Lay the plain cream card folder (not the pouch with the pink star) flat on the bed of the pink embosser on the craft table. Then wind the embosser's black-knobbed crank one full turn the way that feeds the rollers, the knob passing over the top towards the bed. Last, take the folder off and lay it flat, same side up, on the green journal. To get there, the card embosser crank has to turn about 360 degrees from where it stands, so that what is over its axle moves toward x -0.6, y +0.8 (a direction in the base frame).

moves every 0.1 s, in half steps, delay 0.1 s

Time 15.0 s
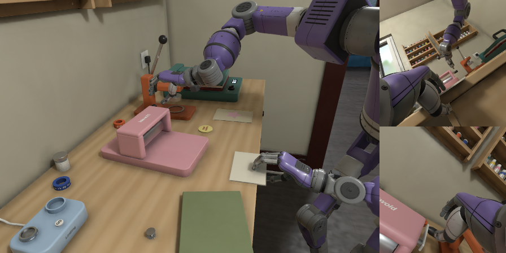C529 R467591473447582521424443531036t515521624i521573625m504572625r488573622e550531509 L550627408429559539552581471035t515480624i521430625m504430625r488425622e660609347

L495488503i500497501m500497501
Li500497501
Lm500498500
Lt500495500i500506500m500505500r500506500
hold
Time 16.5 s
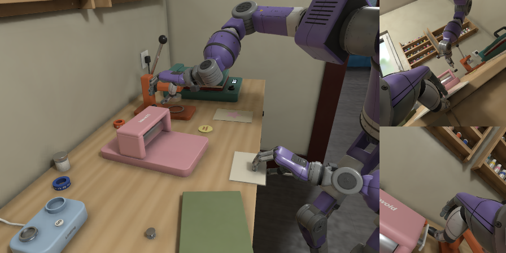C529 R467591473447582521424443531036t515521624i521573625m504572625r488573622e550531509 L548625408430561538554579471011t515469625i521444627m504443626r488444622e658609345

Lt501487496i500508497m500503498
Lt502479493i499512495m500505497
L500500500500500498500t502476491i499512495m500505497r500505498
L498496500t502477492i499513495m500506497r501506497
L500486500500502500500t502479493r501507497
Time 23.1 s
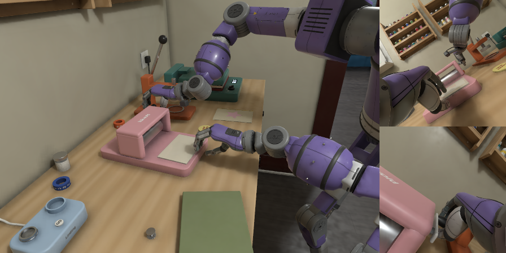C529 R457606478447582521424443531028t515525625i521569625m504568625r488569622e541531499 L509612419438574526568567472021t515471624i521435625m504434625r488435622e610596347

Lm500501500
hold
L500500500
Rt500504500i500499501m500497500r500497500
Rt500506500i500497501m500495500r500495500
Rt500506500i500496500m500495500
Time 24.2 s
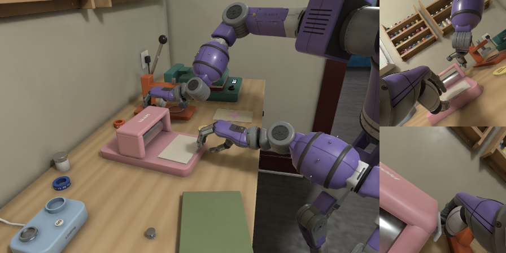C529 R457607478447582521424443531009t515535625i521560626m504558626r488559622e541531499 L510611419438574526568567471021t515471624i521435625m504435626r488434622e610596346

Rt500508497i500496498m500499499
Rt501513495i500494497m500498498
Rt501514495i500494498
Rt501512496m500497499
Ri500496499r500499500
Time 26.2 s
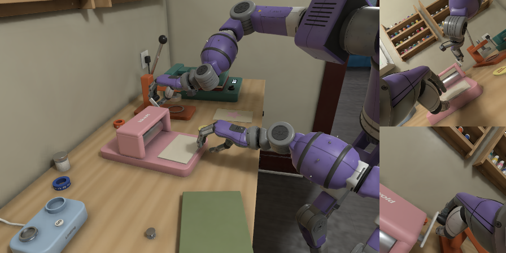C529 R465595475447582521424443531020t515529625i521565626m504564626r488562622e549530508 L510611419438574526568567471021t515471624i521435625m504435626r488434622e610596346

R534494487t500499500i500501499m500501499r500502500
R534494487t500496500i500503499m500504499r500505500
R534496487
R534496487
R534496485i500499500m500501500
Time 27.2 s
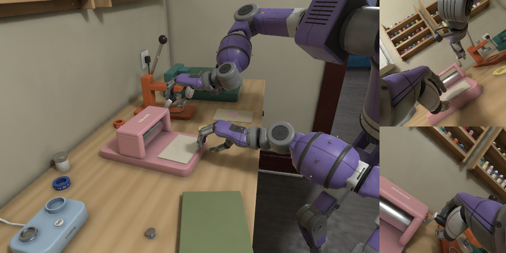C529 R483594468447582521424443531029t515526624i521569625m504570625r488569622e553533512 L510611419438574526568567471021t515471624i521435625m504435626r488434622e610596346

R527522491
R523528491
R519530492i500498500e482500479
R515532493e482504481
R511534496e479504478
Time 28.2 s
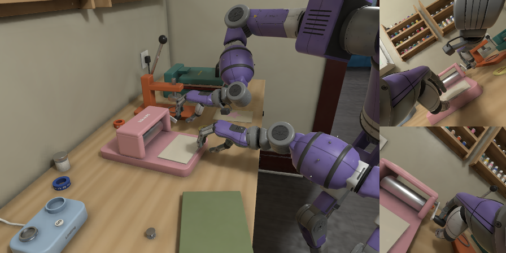C529 R490609465447582521424443531027t515525624i521567625m504569625r488569622e543534502 L510611419438574526568567471021t515471624i521435625m504435626r488434622e610596346

Ri500501500
hold
hold
R493492504
R485484505
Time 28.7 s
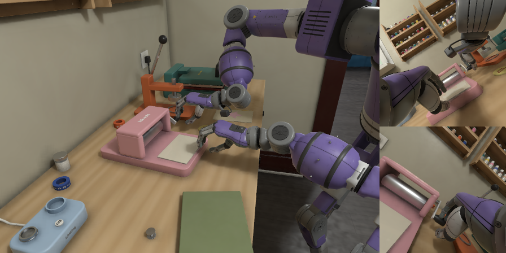C529 R489609465447582521424443531027t515526624i521568625m504568625r488569622e543534502 L510611419438574526568567471021t515471624i521435625m504435626r488434622e610596346

R468474513
R456470517
R464486515
R479506508
R485522505
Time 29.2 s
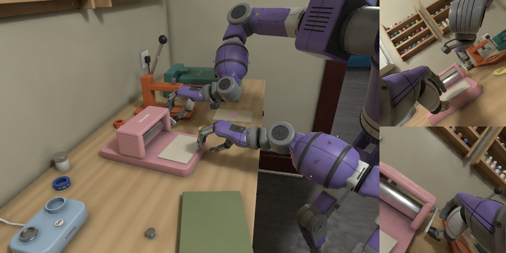C529 R481605469447582521424443531028t515525625i521568625m504568625r488569622e546532505 L510611419438574526568567471021t515471624i521435625m504435626r488434622e610596346

R481528508
R477530509
R475526509t500501500
R474522511
R470518514
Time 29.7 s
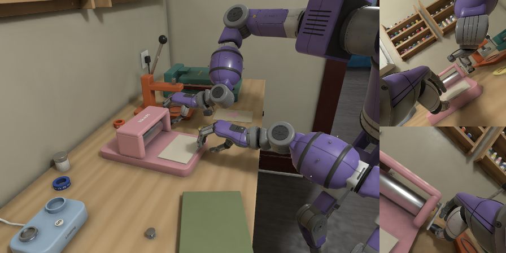C529 R476611471447582521424443531027t515526624i521568625m504568625r488569622e543533501 L510611419438574526568567471021t515471624i521435625m504435626r488434622e610596346

R468512513
R466506513
R464502515
R464498515t501500500
R466492513
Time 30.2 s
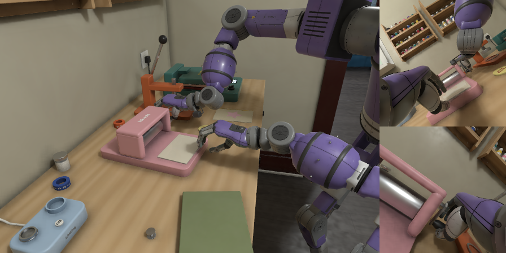C529 R467614474447582521424443531028t515525624i521568625m504568625r488569622e541534498 L510611419438574526568567471021t515471624i521435625m504435626r488434622e610596346

R468486513
R472480512
R474476511
R479470508
R487468505t500502499
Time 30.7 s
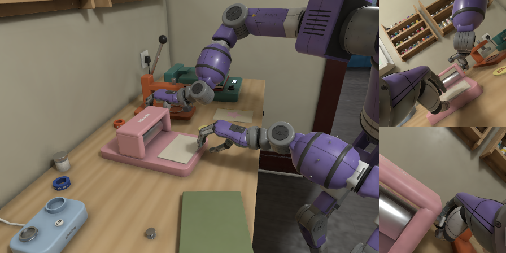C529 R459608478447582521424443531029t515524625i521568625m504568625r488569622e541532499 L510611419438574526568567471021t515471624i521435625m504435626r488434622e610596346

R492470502
R496476501t500503499
R500486500
Rt499503500
hold
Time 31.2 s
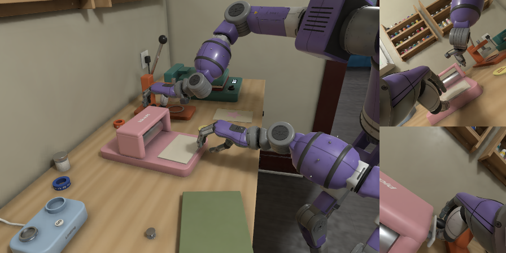C529 R458603478447582521424443531028t515525624i521568625m504568625r488569622e543531502 L510611419438574526568567471021t515471624i521435625m504435626r488434622e610596346

hold
R506500499 L490506502500506502500
R511500496t499500500i500502501m500501501r500502500 L480514504501514504500
R513494495m500501500 L472522504503522505500
R515484493t500496500i500503500m500503500r500503500 L468526504504526507500
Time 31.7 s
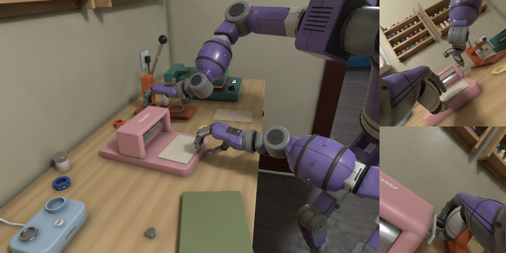C529 R460603477447582521424443531028t514526624i521569626m504569625r488570622e544531503 L507613420439572533564569466021t515471624i521435625m504435626r488434622e607594345

R522468489t501495500i500504500m500504500r500503500 L472528504503522505500
R530454488t501497500i500501500m500501500r500501500 L482526504503514504500
R538442486t501494500i500505500m500505500r500505500 L492520502500508502500
R542436483t500497500i500502500m500502500r500502500 L500518500
R542436483t500493500i500507500m500507500r500507500 L509512494500500500500
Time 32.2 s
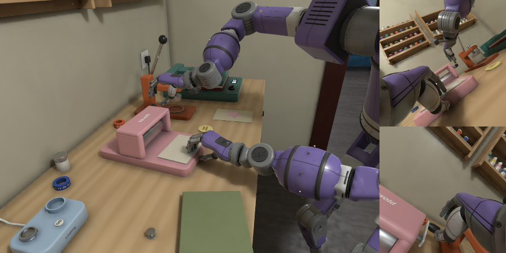C529 R467592474447582521424443531038t515520624i521573626m504573625r488574622e550531509 L502618421441570541557572459022t515471624i521435625m504434626r488434622e603591347

R540440484 L519510492
R530452488 L524508489
R522464489t500498500 L528506488m501505498
R511484496 L530504486i500503500m501506498
R502496500 L526502489
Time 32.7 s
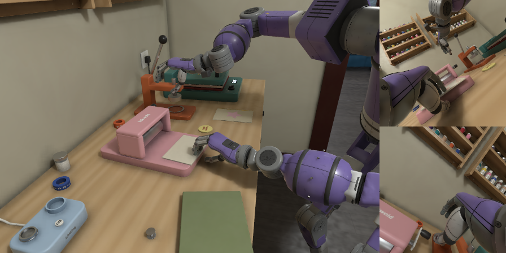C529 R476579471447582521424443531049t515515624i521579626m504579625r488579622e558536516 L508619419441569542556572460024t515471624i521433625m504431626r488434622e607593344

L517494493503500504500m500506498
L504488499505500507500m500506498
L480492510508498511500i499500500m500503499
R500500500 L463498520508498511500i500499500m500498501
L473504518
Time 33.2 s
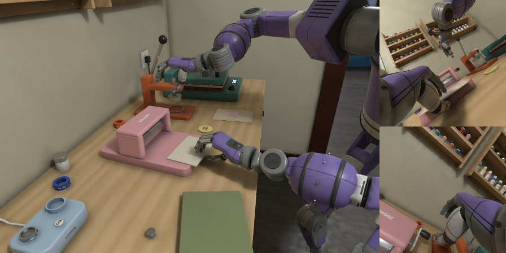C529 R476579471447582521424443531049t515515624i521579626m504579625r488580622e559536516 L508617419437564544552577464019t515471624i521436625m504438624r488434622e611597345

L489502506500500502500
hold
Lm500499500
Lt500498500i500503500m500503500r500503500
L500500500t500496500i500505500m500505500r500505500
Li500506500r500505500
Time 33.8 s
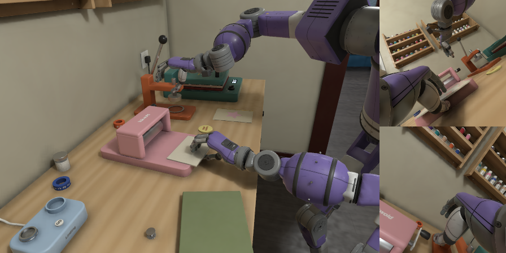C529 R476579471447582521424443531049t515515624i521579626m504579625r488580622e559536516 L505617420436562545551578464021t515471624i521435626m504435625r488434622e610597350

Lt500496500i500506500m500505500r500505500
Lt500496500i500506500m500505500r500505500
Lt500496500i500506500m500505500r500505500
Lt500499500i500502500m500501500r500506500
Lt501491497i499505498m500502498r500505500
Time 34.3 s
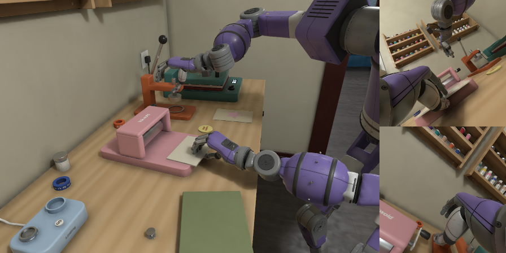C529 R476579471447582521424443531049t515515624i521579626m504579625r488580622e559536516 L505617420436562545551578464010t515468625i521443626m504442626r488443622e610597350

Lt502482494i499509496m500504497
Lt502478492i499512495m500506497r500503499
L500500500r501505498
L500498500500500500500i499512495m500507497
L500490500502500500500
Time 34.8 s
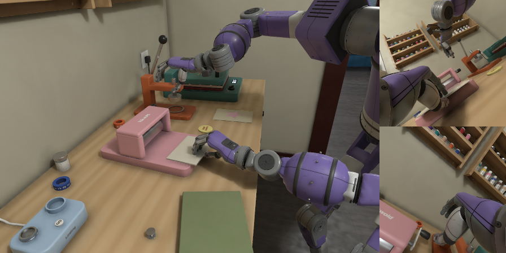C529 R476579471447582521424443531049t515515624i521579626m504579625r488580622e559536516 L505617420435561545550579464006t515464624i521444626m504442625r487446622e610597351

L502472500505496505500t501483494
L505454497508494511500i499513495
L510442490512490518500
L514440479513486522500
L522452457512484518500i500514495m500504499r500504498
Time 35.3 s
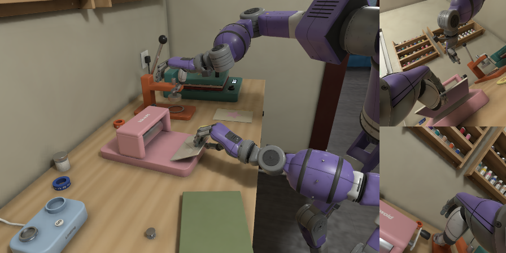C529 R476579471447582521424443531049t515515624i521579626m504579625r488580622e559536516 L506607419428553546544585471000t516459622i520445625m504446624r488448621e614601352

L529466433509484515500
L536480413504484511500
L538488407504484507500
L541494400503484505500
L539496400503484505500
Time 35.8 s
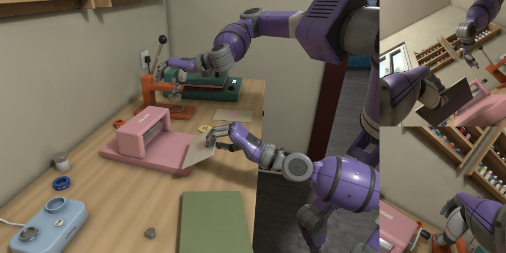C529 R476579471447582521424443531049t515515624i521579626m504579625r488580622e559536516 L515598398416540536537591484000t516459622i521445626m504447624r488449621e634608349

L539500402501484504500
L539506402500486502500
L539512402500486502500t499488495i499515493
L538514405500488502500
L536516407500488500500e551498488
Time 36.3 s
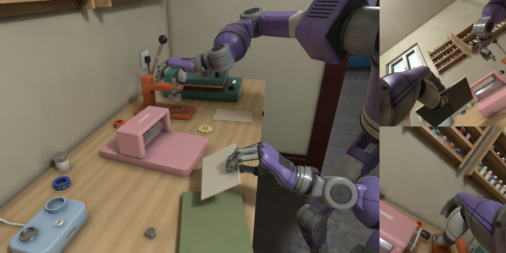C529 R476579471447582521424443531049t515515624i521579626m504579625r488580622e559536516 L525600371411538525537592489000t516459622i520445626m504447624r488449621e650607342

L532514416500488500500e543496491
L524512436500490500500e531496494
L516506458
L508504480
L501500494500498500500
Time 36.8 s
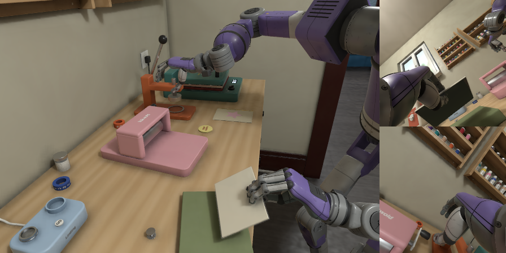C529 R476579471447582521424443531049t515515624i521579626m504579625r488580622e559536516 L532602354409538518537592492000t516460622i520446625m504447624r488449621e657606339

hold
hold
L498514500499500494500t498488496
L496528503497500484500
L494546501497500474500
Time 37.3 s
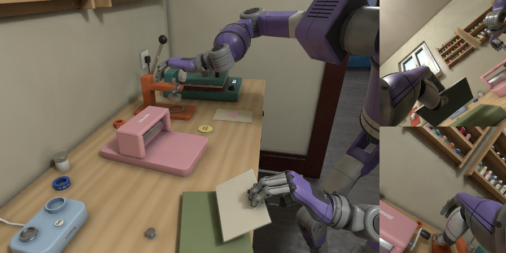C529 R476579471447582521424443531049t515515624i521579626m504579625r488580622e559536516 L532603353410540518539592492000t516460622i520446625m504447624r488449621e657606339

L492554502496500470500
L494552501495500475500
L498544500494500481500
L500534500497500486500t499484494i500512495r500501500
L500524498t500487495i500508496m501502499
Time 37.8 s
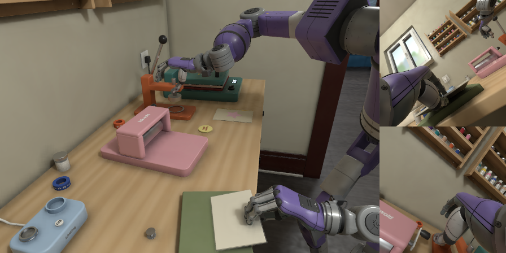C529 R476579471447582521424443531049t515515624i521579626m504579625r488580622e559536516 L531616354420559515557581488001t515463624i520447625m504447624r488450620e655602331

L500518500t500494498i500503499m500501500
Lt500498500i500499500m500501500r500501499
Lt500498499i500499500m500500499r500500499
L498504500501502496500t500498499i500498500m500499500r500499499
Lt500498499i500497500m500498500r500498500
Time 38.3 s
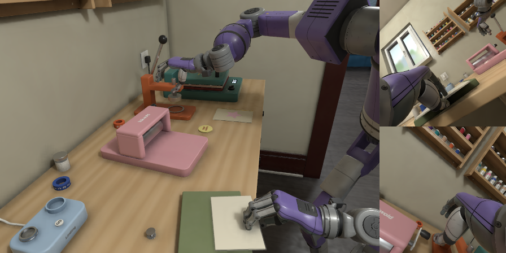C529 R476579471447582521424443531049t515515624i521579626m504579625r488580622e559536516 L531620354422561515559580488009t514469625i520446625m504444624r487448621e655602330

Lt500501499i500492500m500494500r500492500
Lt500505499i500488500m500490500r501490500
Lt501506500i500489501m500491501r500489501
Lt501504500i501495501m500495501
L504500499t500500501r500496501
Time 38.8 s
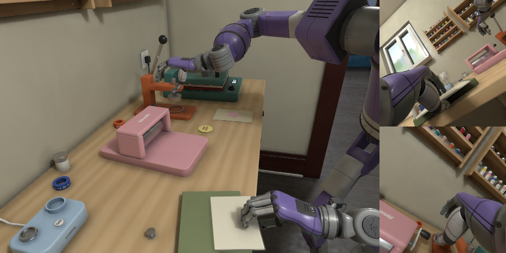C529 R476579471447582521424443531049t515515624i521579626m504579625r488580622e559536516 L530620354423561516560579488022t515472624i520434625m504435624r488438621e654602330

L524500497i501502500
L548498494i500501500
L558498496
L557500499500498498500t500496499i500503500m500502500r500503500
L533502502498494492500i500502500m501500500r500504500
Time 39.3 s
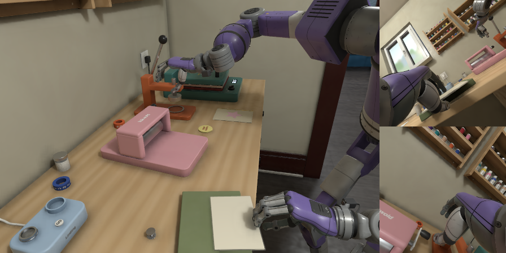C529 R476579471447582521424443531049t515515624i521579626m504579625r488580622e559536516 L539619353423562516560579488023t515472625i521434625m504434625r488434622e663601329

L509502504499488484500t501489497i500505498m500502499
L497502505498484478500t500498500i500502500m500503500
L497500505498484478500t501495499i500504499m500502500
L499502504498484478500t501490497i500506498m500503499
L496502503498486480500t500502500i500499500m500499500
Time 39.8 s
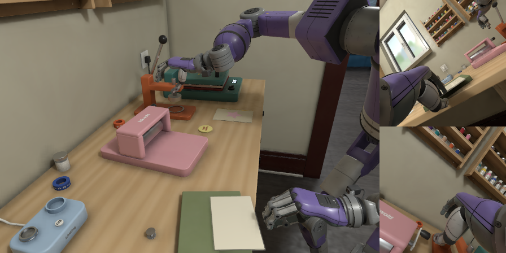C529 R476579471447582521424443531049t515515624i521579626m504579625r488580622e559536516 L543620353431572507572569494013t515466624i521439625m504437625r488438622e665599327

L486502503497492486500t500497499i500501500m500502500e471498489
L476500503t499509503i500496502m500500501e468500492
L471498500t500501500i500499500m500500501e469502498
L469496500t500505502i500498501m500500501e469502500
L469496500e469502500
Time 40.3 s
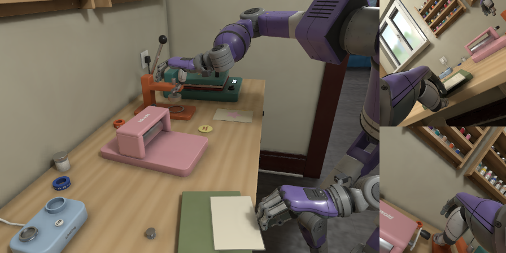C529 R476579471447582521424443531049t515515624i521579626m504579625r488580622e559536516 L538621354439579501579561498011t515465623i521439625m504438625r488438622e656599326

L470494502t500503501e469502500
L469496500e469500500
L472498502e472500502
L482500500e482500502
Le494500501
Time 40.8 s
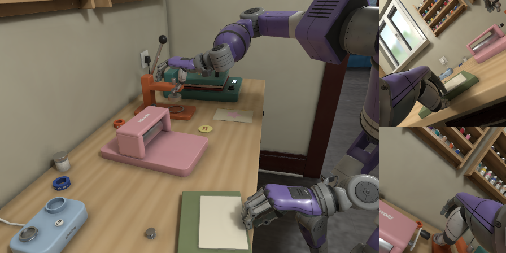C529 R476579471447582521424443531049t515515624i521579626m504579625r488580622e559536516 L531620354439579502579561498015t515468624i521438625m504438626r488438622e649600326

L500500500
hold
Lt500501500r500499500
L506494499
L512486500t500502500i500498500m500498500r500498500
L518468498t500507500i500493500m500493500r500493500
